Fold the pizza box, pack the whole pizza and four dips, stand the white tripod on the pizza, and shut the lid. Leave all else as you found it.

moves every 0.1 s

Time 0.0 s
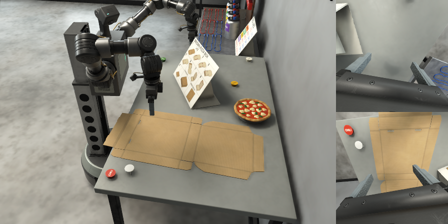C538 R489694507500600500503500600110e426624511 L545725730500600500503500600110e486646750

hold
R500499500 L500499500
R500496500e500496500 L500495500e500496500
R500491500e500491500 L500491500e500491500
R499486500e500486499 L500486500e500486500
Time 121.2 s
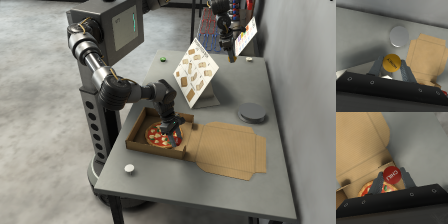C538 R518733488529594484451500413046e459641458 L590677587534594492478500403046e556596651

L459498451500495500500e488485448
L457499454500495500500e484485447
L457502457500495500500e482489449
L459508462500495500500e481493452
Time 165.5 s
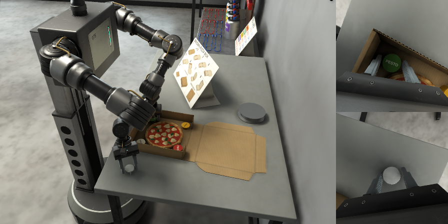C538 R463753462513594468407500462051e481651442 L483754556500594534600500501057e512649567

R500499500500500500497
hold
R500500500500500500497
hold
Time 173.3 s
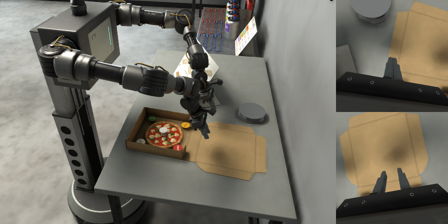C538 R555733501543590490476500403030e493636468 L569733553543590489476500403000e527633608

R500500501500500500497
hold
R499500500500500500497
B503500499
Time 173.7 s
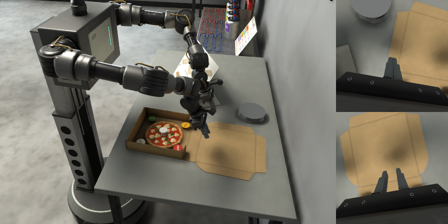C538 R555733501543590490476500403024e493636468 L569733553543590489476500403000e527633608

R500500500500500500497 B511500499
B515500500
R503502499500500501497 B511500500
hold
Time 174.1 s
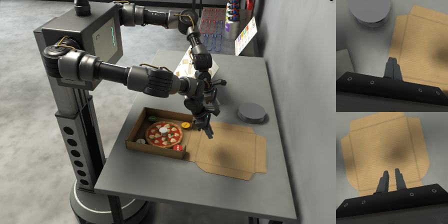C538 R560734500542590490476500403018e498636467 L574734552542590489475500403000e531633607

R497498501500500499497
hold
R497498500500500500497 L497497500
hold
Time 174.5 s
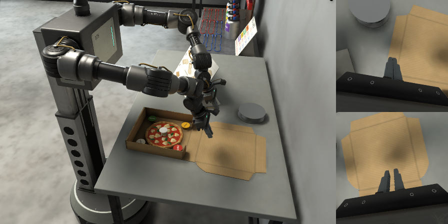C538 R558733500543590490476500403012e498636467 L573733552543590489475500403000e531633607

R503502500500500500497
hold
R499499500500500500497
R498498500
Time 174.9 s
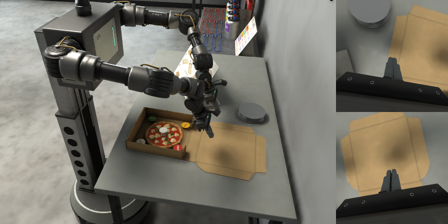C538 R560733500543590490476500403001e498636467 L574733552543590489475500403000e531633607

hold
R502504501502500499500 L502503502
R506514506508500498500 L507512507
R507523510514500497500 L512521512
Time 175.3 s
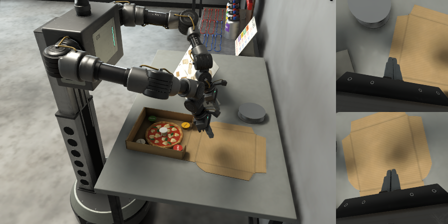C538 R560736501544590494476505403001e497638466 L575735553543590489475500403000e531634608

R507527511515500496500 L513524514
R506528509513500496500 L512521513500499500500
R503529506508500497500 L507512508
R501527503504500499500
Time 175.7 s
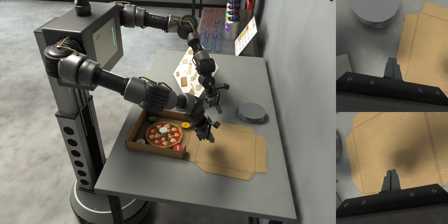C538 R563747505547588509476523405001e494649462 L579743558542590490476500403000e530640609

R500523502
R500516501
R500511500
R500509500
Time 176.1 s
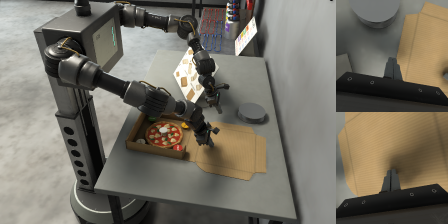C538 R563755505547587510477524406001e493655465 L579743558543590490476500403000e530640609

R500509500
R500511500500500500500
hold
hold
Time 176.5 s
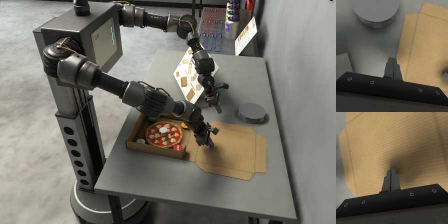C538 R563755505549587510477524406000e492656465 L579743558543590490476500403000e530640609

hold
hold
L503502500
L504503499
L503503499
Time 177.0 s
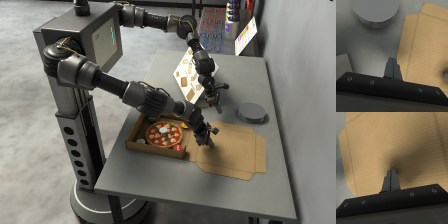C538 R563755505549587510477524406000e493656465 L579743558543590490476500403000e530641609

hold
hold
L502514500e497513502
R500510500 L502526500e495524499
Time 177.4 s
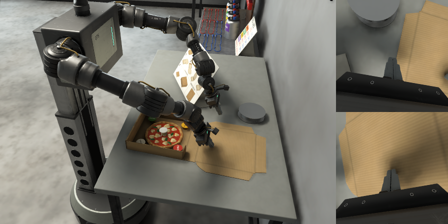C538 R563755505549587510477524406000e493656465 L579747558543590490476500403000e530643609

L502530501
L502525500
L501518499
L501512498
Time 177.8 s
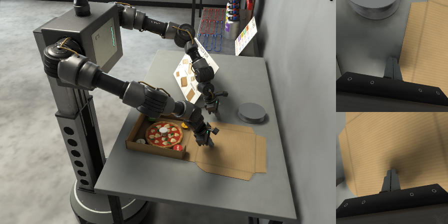C538 R563755505549587510477524406000e493656465 L579755558543590490476500403000e528651606

R500511501 L501506495
R500512502 L500503492
L499503488
R501513503 L498503486
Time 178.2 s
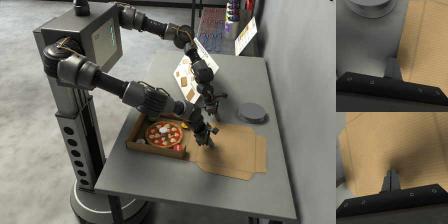C538 R563755505549587510477524406001e493656465 L578756556543590490477501403000e527652604

L500498489
L500493489
R501513503501499501495 L499489488
L499488487
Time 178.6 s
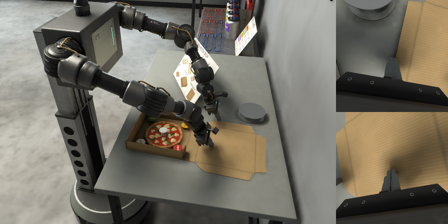C538 R563755505549587509477523406000e493656465 L578753555543590492477502403000e528651603

R501513504 L499487487
L500487490
L502495497
L504505505
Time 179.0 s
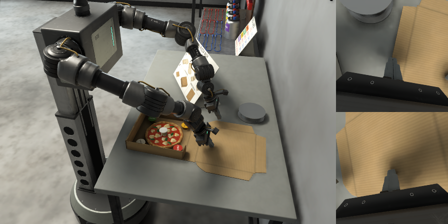C538 R563755505549587510477524406000e493656465 L578749553543590490476501403000e528648604

L505513512
L506516514
L505516511
R501513504 L504514505
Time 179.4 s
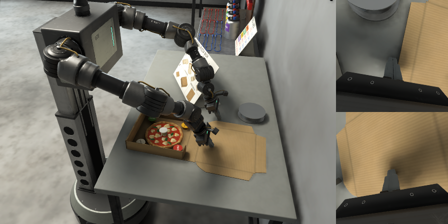C538 R563755505549587510477524406000e493656465 L579754558543590490476500403000e528651607

L501510498
L500506492
L501503490
R501513504 L501502490
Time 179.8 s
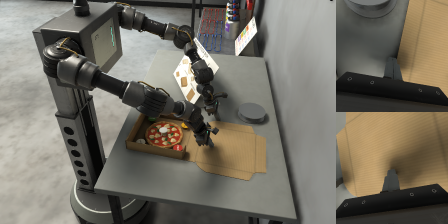C538 R563755505549587510477524406000e493656465 L578756556543590490476500403000e527653605

L501494490
L500486487
R500512503 L498483482
R500511503 L497485477
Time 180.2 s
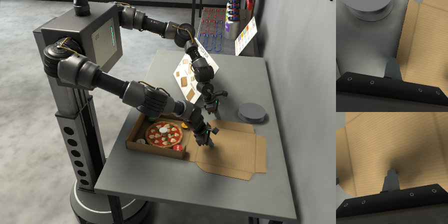C538 R563755505549587510477523406000e493656465 L578750553543590491477502403000e528650603

R500511502 L495488471498501501500
R500510501 L494491466496501501500
L493500462493501502500
R500510501 L493511463491501503500e495509487
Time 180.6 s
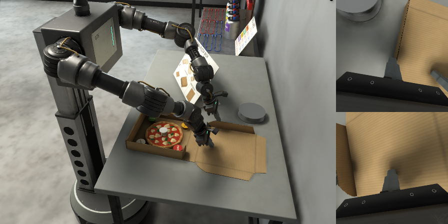C538 R563755505549587510477524406000e493656465 L575746542542590486477496403000e528648599

R499510501501500502500 L495519471491501503500
L496522479492500502500
R500510501 L499522489495500502500
L500520494497500501500
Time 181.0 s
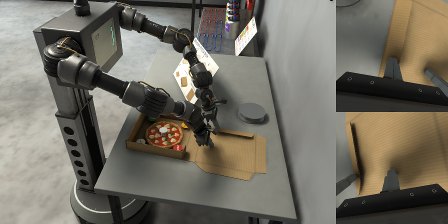C538 R563755505549587510477524406000e492656465 L574753535540589478476487404000e526653595

L501513497
L501507498
L502502499
L502498500
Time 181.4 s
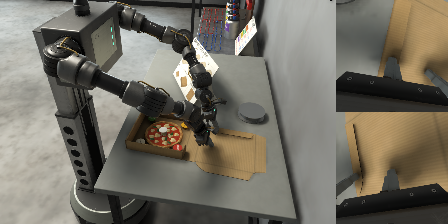C538 R563755505549587510477524406000e492656465 L574754535540589478476486404000e525655595

L502491502502500500500
L503485506503500500500
L504482510505500499500
L506479514506500499500
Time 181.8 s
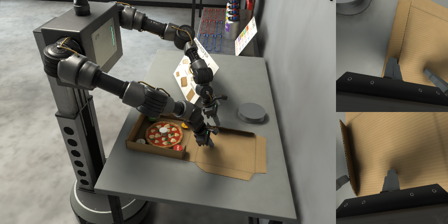C538 R563755505548587510477524406000e492656465 L574747538541589483476492403000e527649597

L506477514507500499500
L506477514507500498500
L505485509505500499500
hold
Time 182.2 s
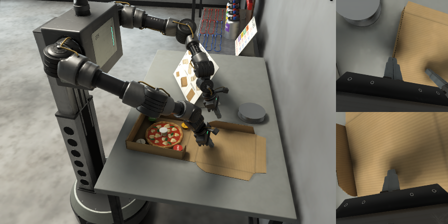C538 R563755505549587510477524406000e492656465 L576739543543590489476500403000e529642599

hold
hold
hold
hold
L501503500
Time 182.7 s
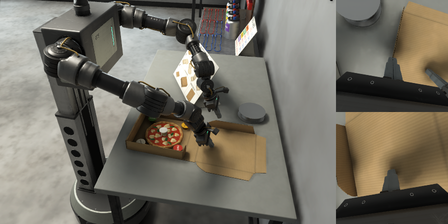C538 R563755505548587510477524406000e492656465 L576739543543590490476500403000e529642599

hold
hold
hold
R499502501
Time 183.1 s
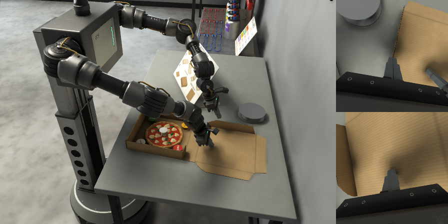C538 R563755505548587510477524406000e492656465 L575739543543590490476500403000e529642599

R499495499 L500501497
R499488491498500501500 L492501483496500501500
R498482481496500501500 L481502468492501502500
R496481468494500501500e502477482 L478505458490501502500e495508486
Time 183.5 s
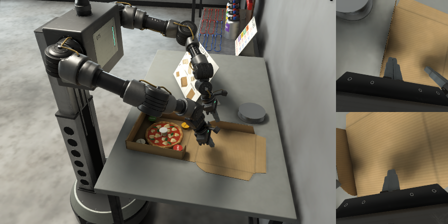C538 R562750500547588507476520405000e493652461 L571740534541590483476492403000e529644597

R495482458493500502500 L481507454490500502500
R494486450492500503500 L486512453490500503500
R492490450493500503500 L490516457490500503500
R490494450493500502500 L494521470493500502500
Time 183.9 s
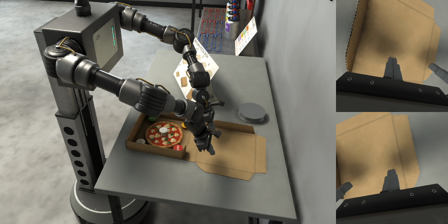C538 R560744479544590498476509403000e492643451 L566746516537588471477478405000e525650588

R488496450493500502500 L496525483496500500500
R486498450494500502500e486498471 L498524494
R488499453494500501500 L499519499499500500500
R492500469 L500514500
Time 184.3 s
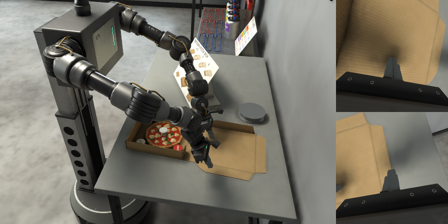C538 R555743459543590490476500403000e487641439 L565754513537587469477476406000e521658583

L500510500
R500500500 L500510501
L500512502
R502502500500501501500 L500513501
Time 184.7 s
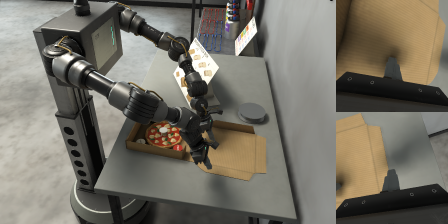C538 R554743459543590489476500403000e486641437 L565755513538587468477475406000e520659582

hold
R502502499
hold
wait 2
R503502499
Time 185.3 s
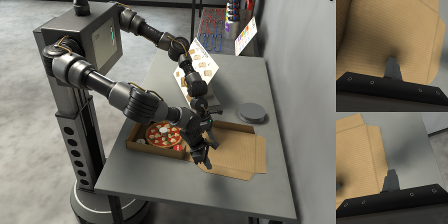C538 R554743459543590489475500403000e486641438 L565755513538587468477475406000e520659583

R504503499
R505503499
R504503499
hold
hold
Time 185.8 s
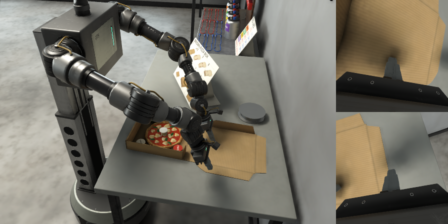C538 R555743458542590489475500403000e486641438 L565755513538587468477475406000e520659583

R502514499 L500512501
R502526498
R502531499
R502525499
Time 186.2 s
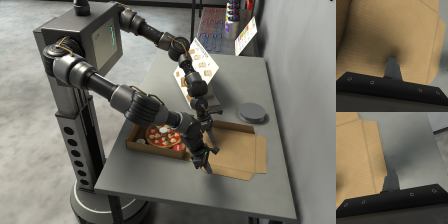C538 R555751458542590489475500403000e486647441 L565755513538587468477475406000e520659583

R501519499
R502512500
R503506503 L500513500
R504504507 L500514499
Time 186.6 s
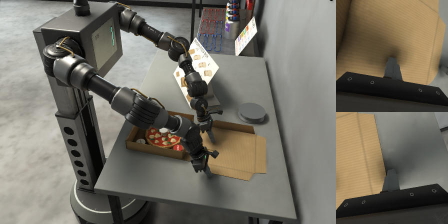C538 R555756458543590489475500403000e486651443 L565755513538587468477475406000e520659582

R505504511 L500515499
R505503512 L499515498
R505499509
R506494511
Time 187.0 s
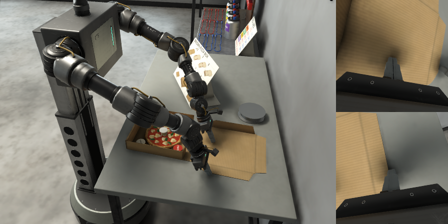C538 R555755460542590487475498403000e487651445 L565755512539587469477476406000e520659582

R506489512
R506487513
R506487513
R505488510
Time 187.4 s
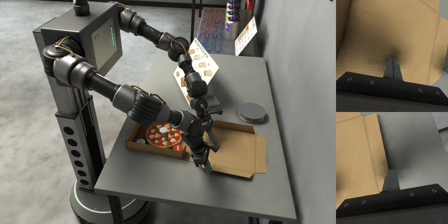C538 R555751462542590487474498403000e488648445 L565755512538587469477477406000e520659582

R504496503
R501505494
R500512489
R500514488
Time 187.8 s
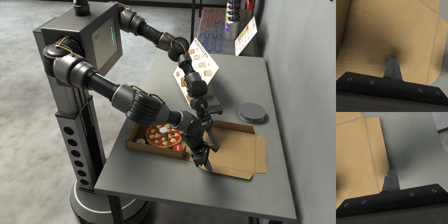C538 R555751461542590489475499403000e487648442 L565755513538587468477476406000e520659582

R500516490
R501515495 L499515498
R503511501
R504506505
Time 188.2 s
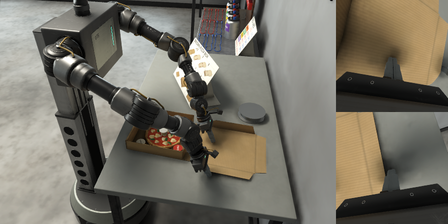C538 R555756458542590489475500403000e486651443 L565755513538587468477476406000e520659582

R505503508
R506502509 L499515498
R506495510
R507487512e505487503 L499515498
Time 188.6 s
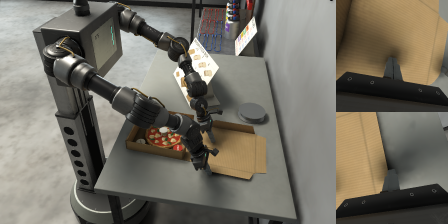C538 R555755461542590488475499403000e487651444 L565755512539587469477476406000e520659582

R508483517e507485505 L499515499
R509485522e507488507 L500514499
R510488528502499499500e508492511 L500513500
R512493532504499499500 L500512501
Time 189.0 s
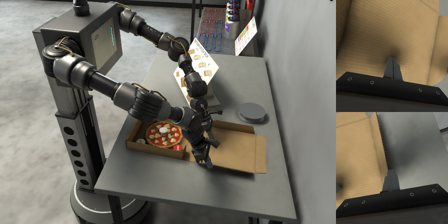C538 R556747466543590487475498403000e489646446 L565755513538587469477476406000e520659582

R513502535507499499500 L500512501
R512511533509499498500
R510518527509500498500
R507522519508500498500
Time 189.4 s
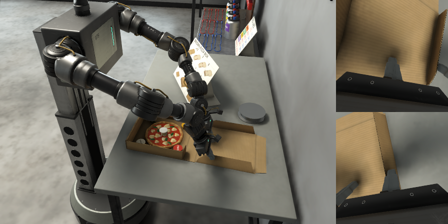C538 R560749478545589496475509403000e490649451 L565755513538587468477475406000e520659583

R505522511505500499500 L500512501
R504519506503500500500
R503514503
R503507501
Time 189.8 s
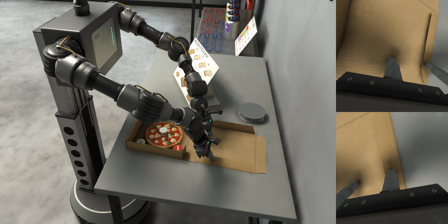C538 R561753481546589500475513404000e490653452 L565755513538587468477475406000e520659583

R503504499500500500510 L502502499500500500500
R503503499500500500505
hold
hold
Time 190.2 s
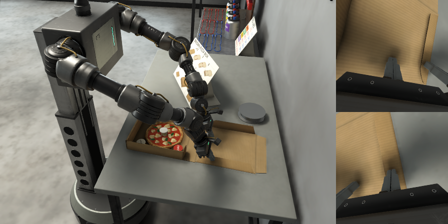C538 R561754481546589501475513404000e490653452 L566755512538587468477475406000e520659583

hold
R500496498499500500500 L501498500
R498489496498500501500 L501494500
R497482490496500502500 L501494501
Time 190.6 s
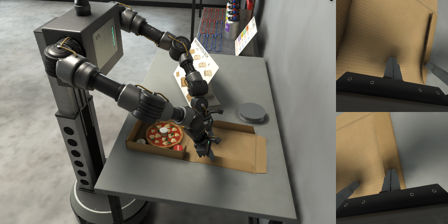C538 R561751481545589499475512404000e490651451 L566754512538587468477475406000e521658583

R495477485494500502500
R495473483492500502500
R496474484492500502500 L500500500
R498483490
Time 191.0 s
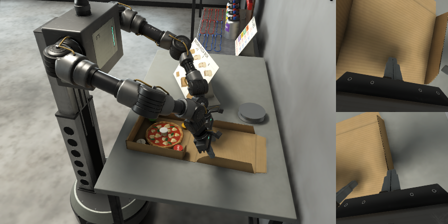C538 R559741474543590491475502403000e491642448 L566753512538587468477475406000e521658584

R499493495
R499499499499500500500
hold
hold
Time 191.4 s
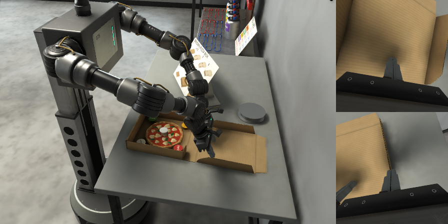C538 R559739473543590489475500403000e491641447 L566753512538587468477475406000e521658584

L500500500
hold
R499500501
R498499502
hold
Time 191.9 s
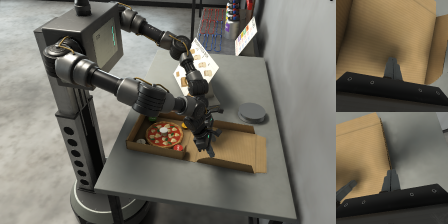C538 R558739474543590489475500403000e491641447 L566753512538587468477475406000e521658584

hold
R500500500
hold
R500501500500500501532 L498500501
R498503502502500507500 L482498504501500500500
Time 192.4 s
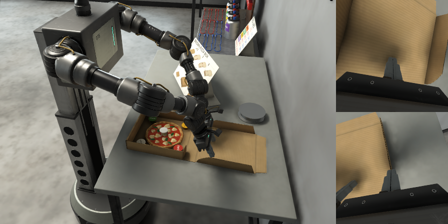C538 R558739474541590489475500403000e491640448 L565753513538587468477475406000e521658584

R496505504504499513500 L464495508503500500500
R495506504504499517500 L453493511504500500500
R495507505504500516500 L451493512504500500500
R496512504503500512500 L453496511503500500500e502498505
